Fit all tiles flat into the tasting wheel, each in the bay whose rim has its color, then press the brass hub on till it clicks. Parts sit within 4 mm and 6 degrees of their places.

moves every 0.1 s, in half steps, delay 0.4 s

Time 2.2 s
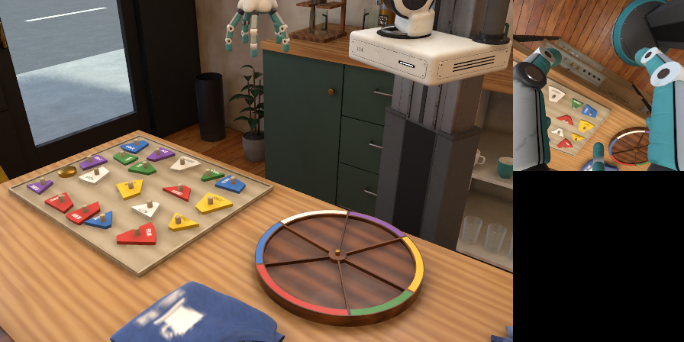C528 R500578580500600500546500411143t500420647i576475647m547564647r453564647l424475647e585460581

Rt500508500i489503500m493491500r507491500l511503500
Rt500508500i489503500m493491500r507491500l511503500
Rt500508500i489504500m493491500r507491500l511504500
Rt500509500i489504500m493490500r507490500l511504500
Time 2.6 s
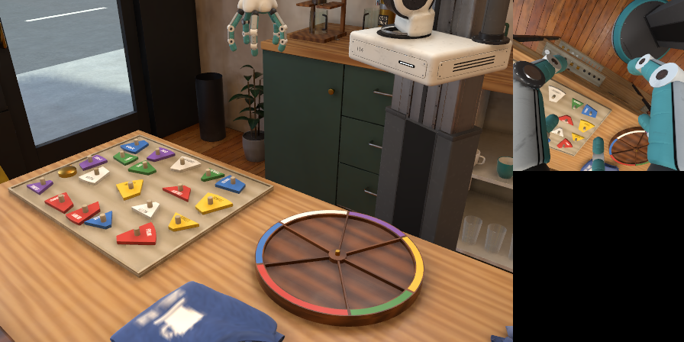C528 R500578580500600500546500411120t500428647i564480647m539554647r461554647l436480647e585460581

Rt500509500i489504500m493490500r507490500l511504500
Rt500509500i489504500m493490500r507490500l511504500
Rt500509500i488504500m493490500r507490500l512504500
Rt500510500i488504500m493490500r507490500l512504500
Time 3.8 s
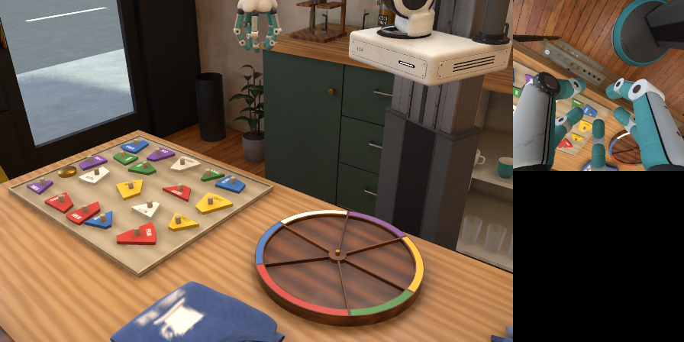C528 R500578580500600500546500411048t500462646i528491647m517524647r483524647l472491647e585460581

Rt500506499i494502498m497496498r503496498l506502498
Rt500511496i490503494m493491494r507491494l510503494
Rt500498501i507498502m504506502r496506502l493498502
Rt500495503m506508504r494508504
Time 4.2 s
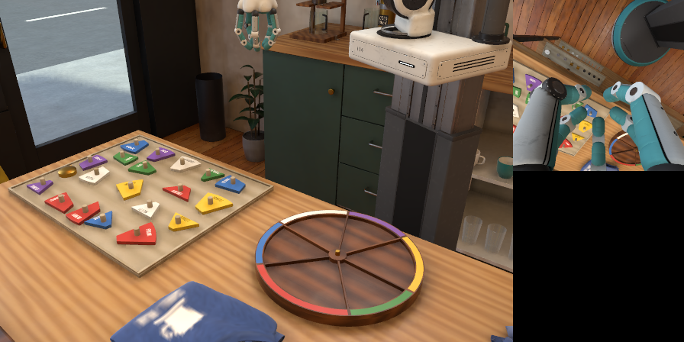C528 R500578580500600500546500411030t500472645i520494644m512517644r488517644l480494644e585460581

hold
hold
hold
hold
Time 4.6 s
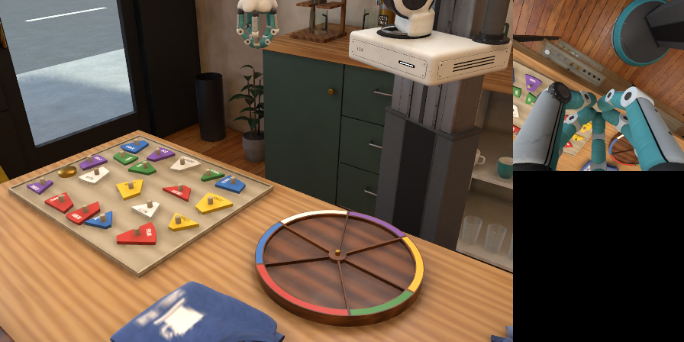C528 R500578580500600500546500411012t500482642i511496640m507510641r493510641l489496640e585460581

R502498502
hold
R504498503
hold
R502498502
hold
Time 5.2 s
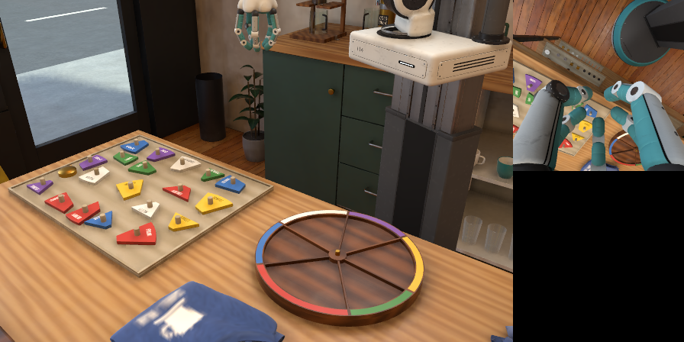C528 R500578580500600500546500411035t500474647i524492646m515521646r485521646l476492646e586460581

B503498500
B509493500
B518487500
B527480500
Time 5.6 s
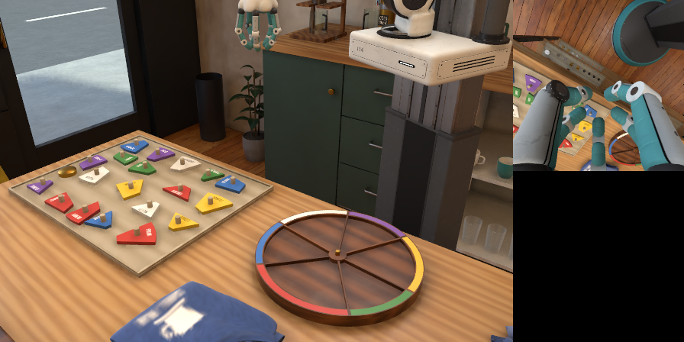C528 R501578580500600500546500411036t500474647i524492646m515521646r485521646l476492646e586460581

B535474500
B542469500
B546466500
B549463500
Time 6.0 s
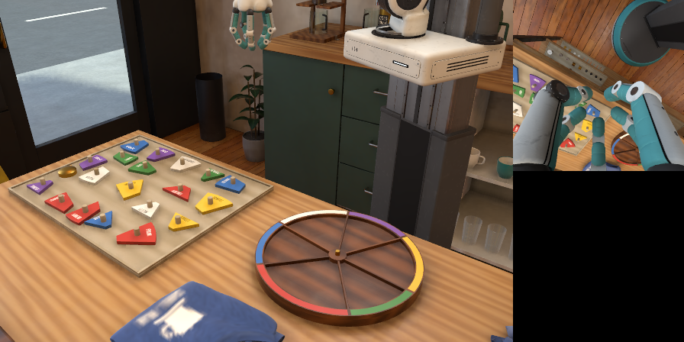C528 R495578581500600500546500411036t500474647i524492646m515521646r485521646l476492646e581460582

B551462500
B551463500
B548465501
B544467501
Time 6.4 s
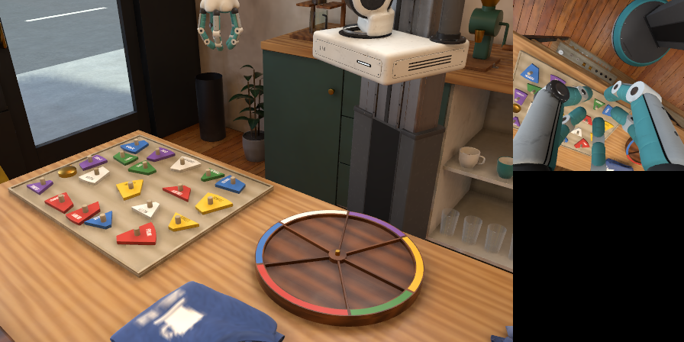C528 R471578584500600500546500411036t500474647i524492646m515521646r485521646l476492646e560460585

B539471500
B533476500
B525482500
B516488500
